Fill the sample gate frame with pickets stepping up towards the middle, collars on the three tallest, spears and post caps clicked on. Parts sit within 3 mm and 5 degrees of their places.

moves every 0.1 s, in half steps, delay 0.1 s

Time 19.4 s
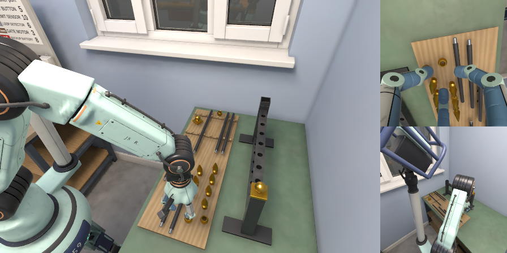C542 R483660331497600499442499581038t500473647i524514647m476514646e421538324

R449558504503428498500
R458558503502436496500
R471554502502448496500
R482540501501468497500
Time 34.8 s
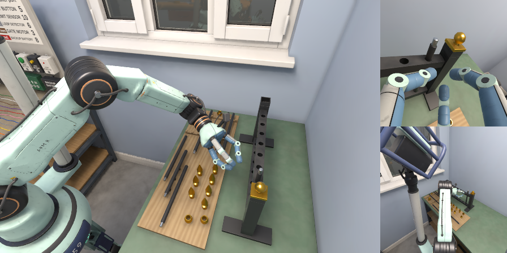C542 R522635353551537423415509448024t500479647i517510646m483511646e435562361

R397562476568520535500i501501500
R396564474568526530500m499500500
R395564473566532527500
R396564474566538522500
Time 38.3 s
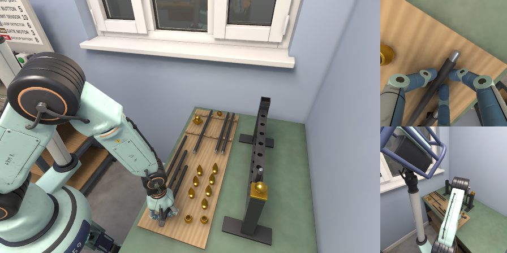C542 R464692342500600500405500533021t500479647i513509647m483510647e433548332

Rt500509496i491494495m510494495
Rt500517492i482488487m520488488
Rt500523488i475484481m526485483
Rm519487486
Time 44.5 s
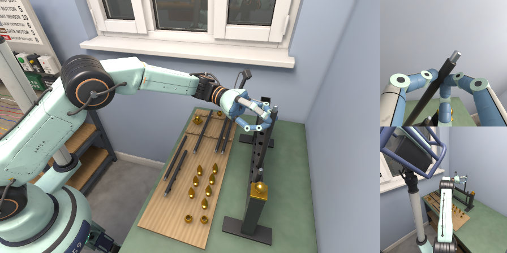C542 R545595356568500426426499432008t500482646i504507643m493507642e435560358

R500588500
R500586500
R500584500
R500572500
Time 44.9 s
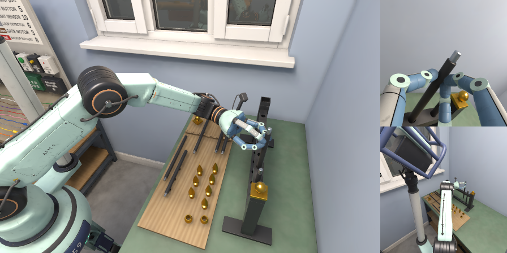C542 R545615356568500426426499432008t500482646i504507643m493507642e440569361

R500558500
R499540498
R499522498
R500510500
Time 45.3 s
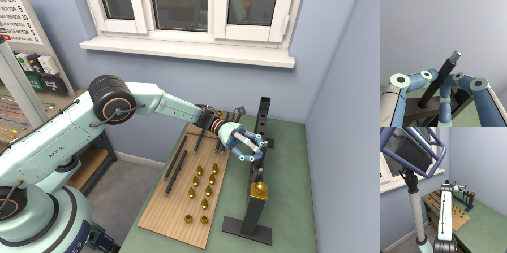C542 R545626356568500426426499432008t500482646i504507643m493507642e443576363

hold
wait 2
R500500500
R500504500
R500508500
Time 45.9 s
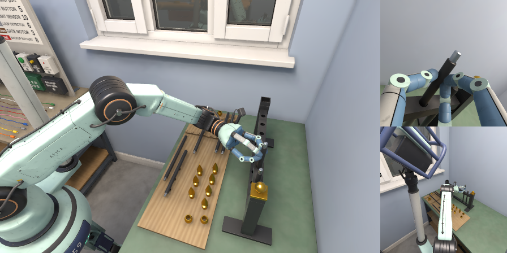C542 R545627356568500426426499432008t500482646i504507643m493507642e443577363

R500510500
R500510500
R500510500
R500510500
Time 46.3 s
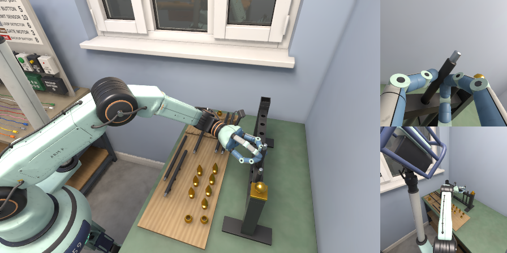C542 R545629356568500426426499432008t500482646i504507643m493507642e444578363

R500510500
R500510500
R500508500
R500508500
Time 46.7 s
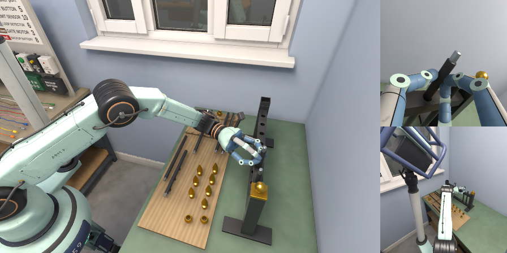C542 R545631356568500426426499432008t500482646i504507643m493507642e444580364

R500510500
R500508500
hold
hold
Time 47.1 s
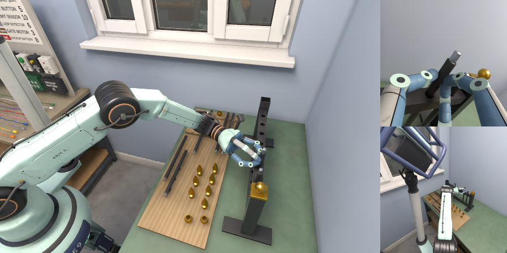C542 R546633356568500426426499432008t500482646i504507643m493507642e445581364

Ri484487486m516488488
R501498502t500515493i490490492m510491493
R501494502t500505497i503498499m498498500
R500492500t500498500i513504503m489503503
R500490500t500497501i514504504m488504504
R500492500t500497501i515504504m488504504
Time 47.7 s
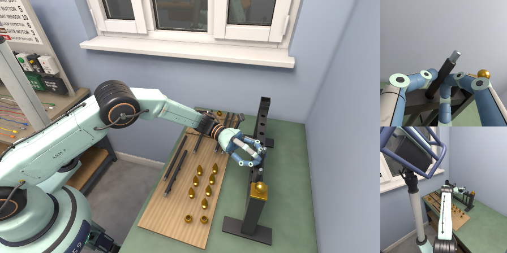C542 R546632356568500426426499432011t500481646i507508643m492508643e444580364

R500492500i511503503m491503503
R500494500i503501501m497501501
R500496500t500501500i499500500m501500500
Ri497499499
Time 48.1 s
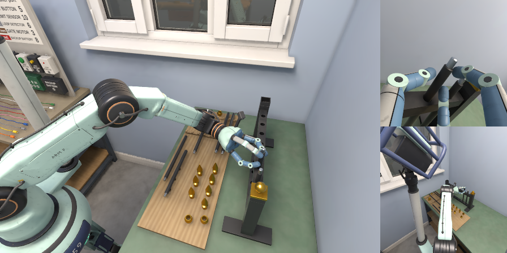C542 R546631356568500426426499432031t500478647i522512647m479512647e444579364

hold
hold
R494496506
R486494515m500499500
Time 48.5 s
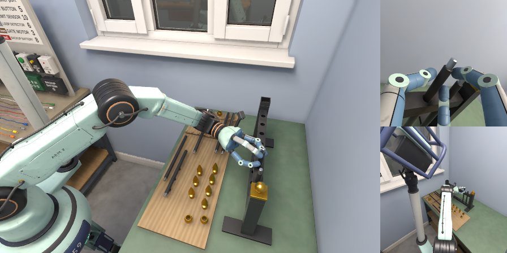C542 R545630356568500426426499432027t500479647i519511647m481511647e444579364

R473490529501500502500
R461490536504502502500
R450496529511504512500
R442506512521506525500
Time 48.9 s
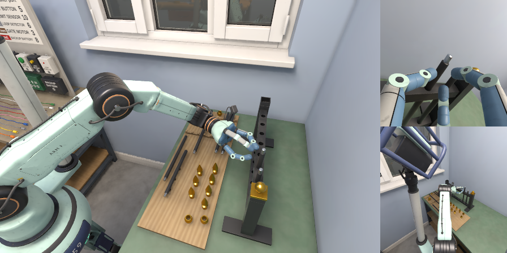C542 R539629362567503426426499433027t500479647i519511647m481510647e441576366

R430524482532510537500
R422542457544516544500
R420552440549520546500
R419558431553522544500
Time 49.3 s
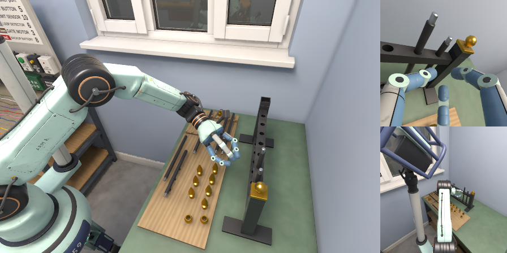C542 R523636357555540427422495438027t500479647i519511647m481510647e433561362

R418560429556526537500
R418560429556530533500
R417560427557534527500
R417558427556538521500
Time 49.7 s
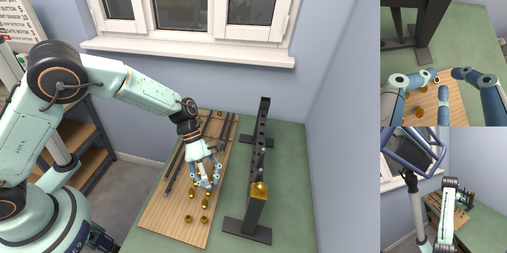C542 R504650343528577443413495452026t500479647i519511647m481510647e428548348

R415560427554544518500
R415560427554550513500
R415560427550556506500
R417558427543558503500
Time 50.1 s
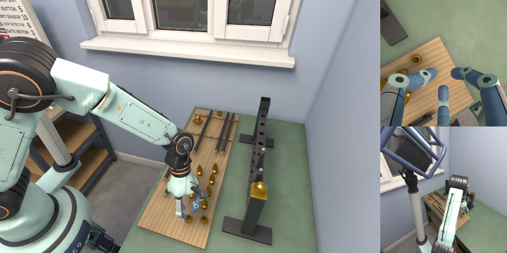C542 R485664328504596473402499482026t500479647i519511647m481510647e424541332

R419556434535558501500
R424550440529556498500
R441538453520544498500
R463524468511530499500
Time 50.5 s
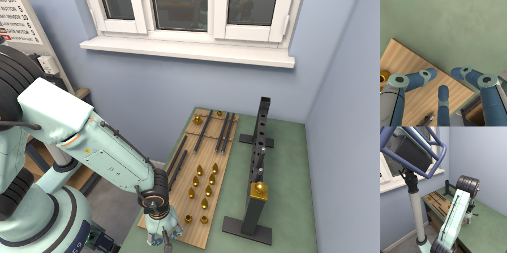C542 R468676315499600497403500524026t500479647i519511647m481510647e422539318

R482512485504514500500
R494504497501504502500
hold
hold
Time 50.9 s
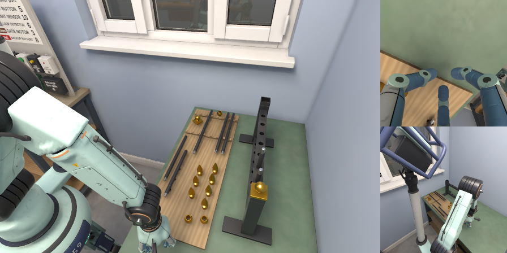C542 R464678312499600501406499533026t500479647i519511647m481510647e422539315

hold
B499503500
B497508500
B495513500
B493519500
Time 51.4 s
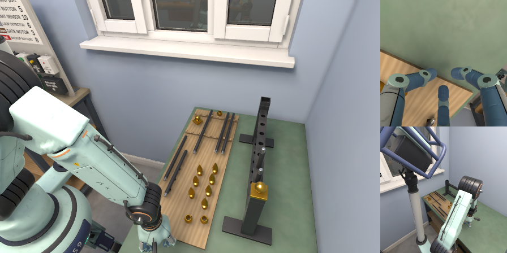C542 R464678313499600501406498533026t500479647i519511647m481510647e422539316

B491523500
B489527500
B488531500
B488533500
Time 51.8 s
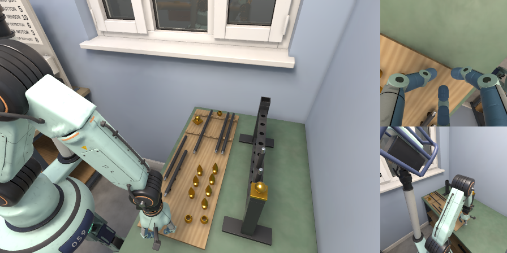C542 R464678324499600501406498533026t500479647i519511647m481510647e422539327

B487535500
B487535500
B487536500
B487535500
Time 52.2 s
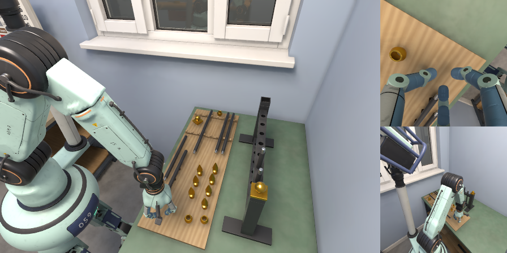C542 R463678340499600500406499533026t500479647i519511647m481510647e421539343

B487533500
B488531500
B489528500
B491523500
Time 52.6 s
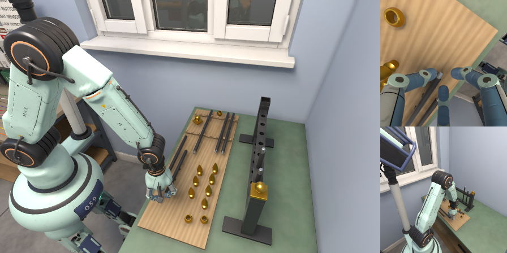C542 R463678356499600500406499533026t500479647i519511647m481510647e421539359

B493519500
B495514500
B497509500
hold
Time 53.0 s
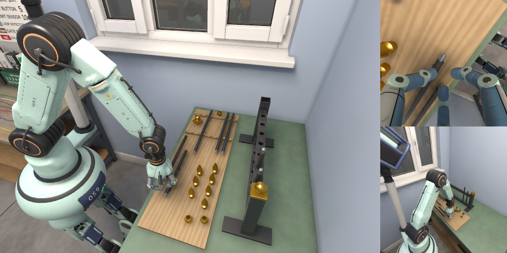C542 R462678365499600500406499533026t500479647i519511647m481510647e420539368

hold
hold
R502496499t500498500i501500500m499501500
R504494500499500498500
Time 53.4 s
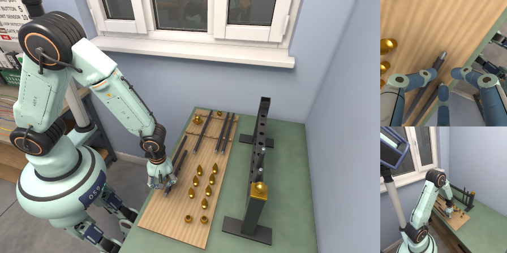C542 R463678366499600500406499533026t500479647i519511647m481510647e420539369

R506492499
R506494499501500497500
hold
R500498500
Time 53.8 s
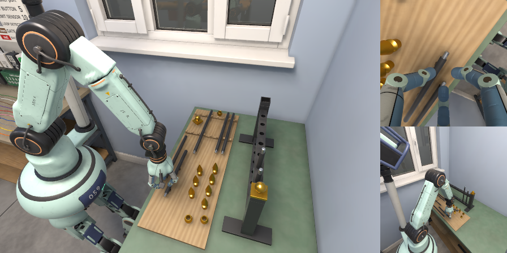C542 R464677366500600500406500533029t500477647i519511647m480511647e419539369

hold
hold
R500512500
R501522502
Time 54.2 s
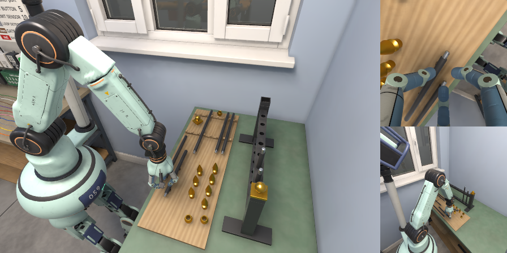C542 R464676366500600500406500533029t500477647i520511647m480511647e419538369

R503534501
R503542501
R500542500
R500536500
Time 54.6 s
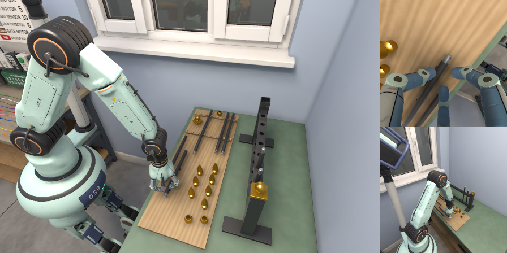C542 R464683366500600501406500533029t500477647i520511647m480511647e425543368

R500526500
R500518500
R500510500
hold
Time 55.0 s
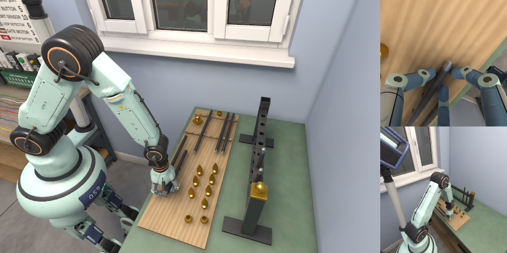C542 R464690366500600501406500533029t500477647i520511647m480511647e429547368

hold
hold
Rt500506500i496498500m505497500
hold
Rt500506500i496498500m505497500
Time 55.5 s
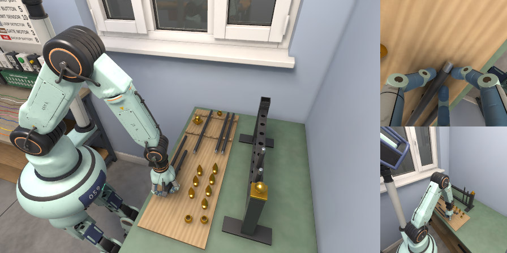C542 R464690366500600500406500533025t500480647i518510647m482510647e430547368

Rt500502499i499500499m502499499
Rt500509496i490494495m511493494
Rt500517491i481488488m520488487
Rt500523487i475484483m525484482
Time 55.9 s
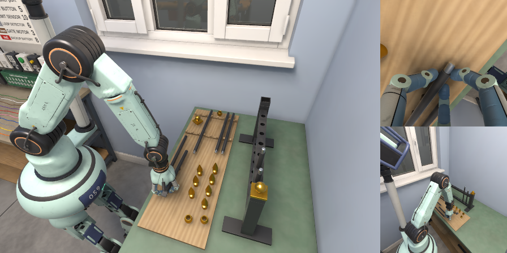C542 R464690366500600500406500533017t500482647i514509645m488509646e430547368

Ri482486487m519486486
Rt500510495i488494493m512493492
Rt500509496m512494493
Rt500491505i505504506m495503506
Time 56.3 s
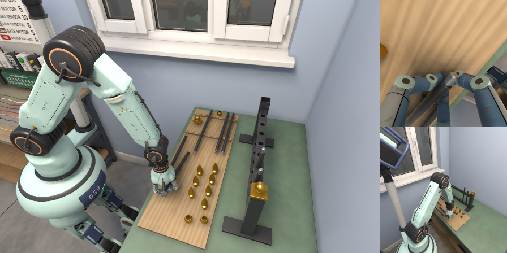C542 R464690366500600500406500533000t500492642i506502641m495503641e430547368

Rt500491504i504504506
Ri503503504m497502504
R498500501498500501500i499500502m501499502
R499494503494500501500i496498500m503498500
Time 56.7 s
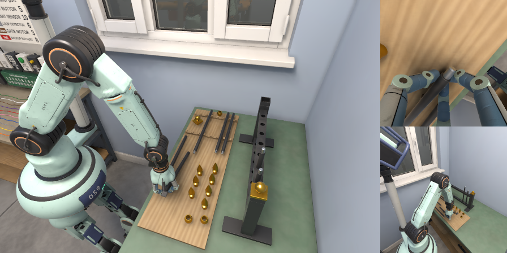C542 R464690366500600500406500533009t500484647i510506646m491505646e430547368

R499486505489500501500m504498500
R498474508482498501500i495497500m504498500
R501458513471496502500t500504498i496497497m504497497
R505440518460494502500t500512494i486492490m514492490
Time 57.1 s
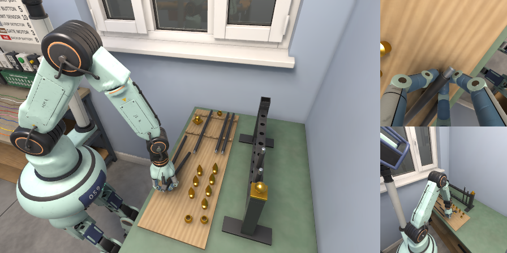C542 R464686367499599490405503532006t500483647i507504648m493504647e428545371

R516424523450492501500t500520490i478487482m523487482
R525414532445488501500t500520489i476487480m525487480
R533410541444484502500m524489481
R538412550442482503500
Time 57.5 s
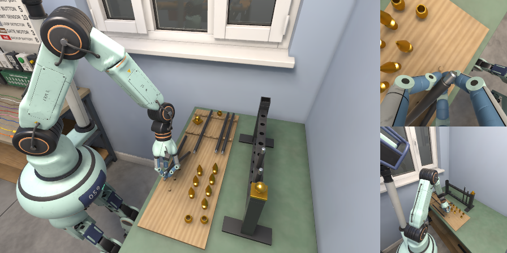C542 R468668372501589454403512522000t500490644i505501644m495500645e421540384

R543420559442480508500i477489482
R548428567444478511500t500514492
R551438574446476515500
R555446581446474519500
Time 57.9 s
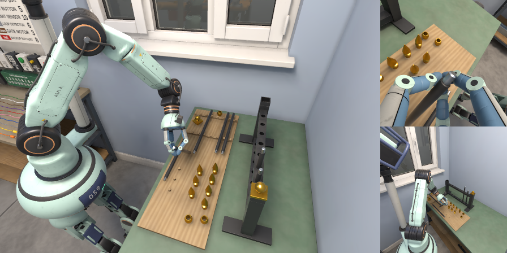C542 R478650384507563423401512501000t500490643i505501644m495500645e423544399

R558454582451474523500
R563456582454474524500
R563452575459472521500
R565442562467468514500
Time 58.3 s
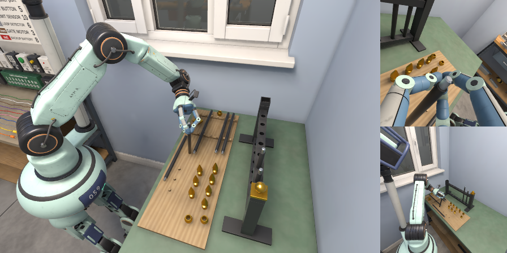C542 R491639401516535408402493480000t500491643i505501644m495500645e429558415

R572430546481462504500
R581422532494456494500t500498503i498501502m501502502
R590416520502454487500
R579432513502462487500t500500502
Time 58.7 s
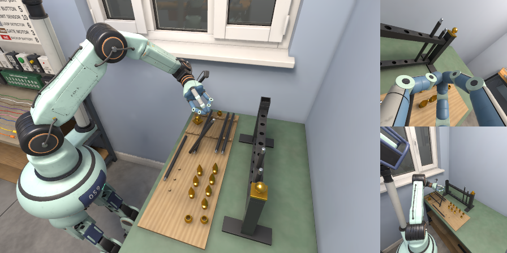C542 R508622411542525413412491454000t500489645i506502646m494501646e428559419

R540468505501480493500t500503501
R510494501t500505500
Rt500505500
R500500500500500500500t500505499i496499498m504499498
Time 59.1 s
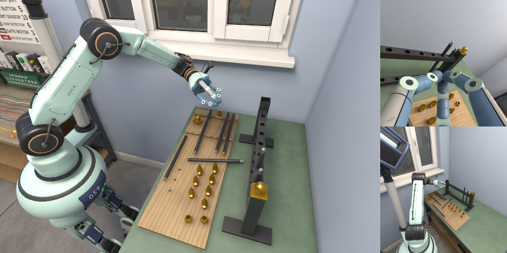C542 R516615413554523419418495443000t500491647i507503648m493503648e426555416

Rt500505497i491495495m509496495
Rt500504497i493496496m508496496
hold
Rt500504498i493496496
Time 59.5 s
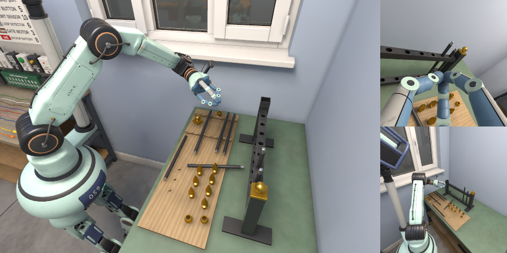C542 R517615413554523419418495443000t500492647i506503648m494503648e426555416

hold
hold
Rm507497496
Ri494496496m506497496
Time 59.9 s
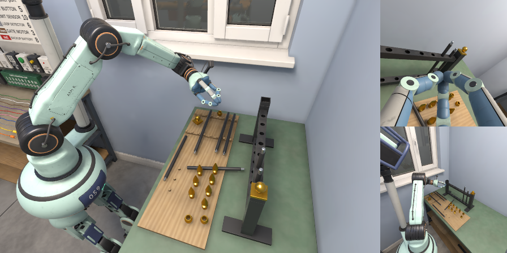C542 R517615413554523419418495443000t500491647i506503648m494503648e426555416

hold
R500502500502500499500t500504498
R503508498508506498500t500500499i499500498m501500498
R509518492517512493500t500492500i508505499m492505499
R518534487533522486500t500487500i514508499m486508499
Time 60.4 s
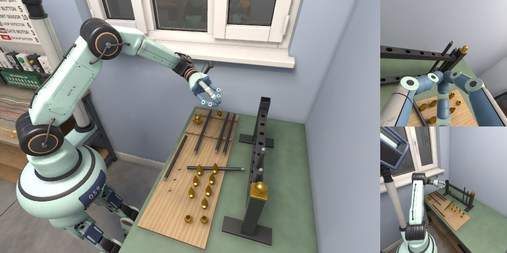C542 R517616413553525419417497445000t500491647i506503647m493503647e426555416

R522546483545530479500t500487500m487508500
R523554480549536477500
R526556481551540476500
R528556480552544475500
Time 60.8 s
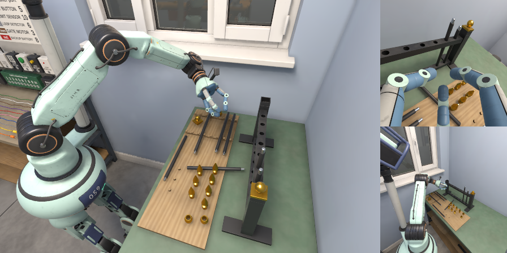C542 R521626409540543419409524467027t500478646i519510646m481510646e432560415

R528556480550546474500i500501500m500501500
R526556481548548475500
R526558481546548476500m501500500
R527558478544550477500
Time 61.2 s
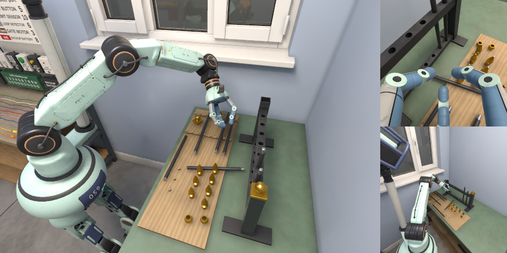C542 R526639405524566428412546513030t500477646i520511646m480512647e439568411

R527556478543552478500
R528556480542554481500
R528558480542556481500
R527560478540558482500
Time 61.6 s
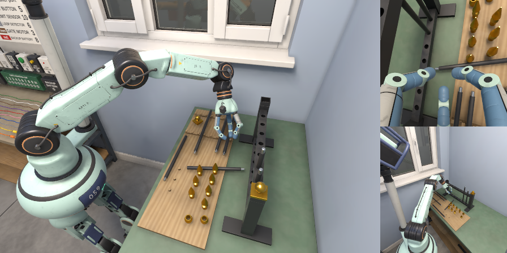C542 R532652401511584446435547560030t500477646i520512646m481511647e447577404

R527558478539560484500
R525560479536560486500
R523560480535558489500
R518558483530550492500
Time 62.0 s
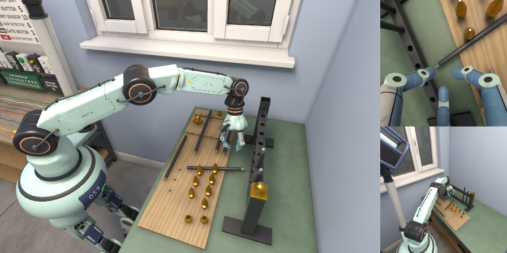C542 R537666397502595469475530592030t500477646i520512646m481511647e453587396

R513552486525540495500
R507540489515526498500
R503524494506510499500
hold
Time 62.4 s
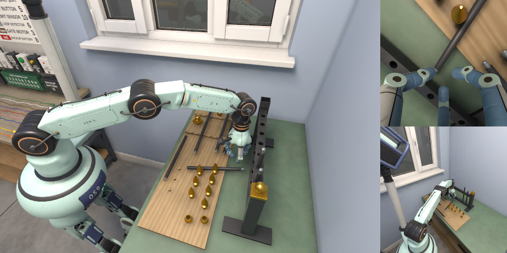C542 R540677394499599487506513599030t500477646i520512646m481511647e457595389

R500502500
R500500500500500500500
hold
R500502500
R500510500
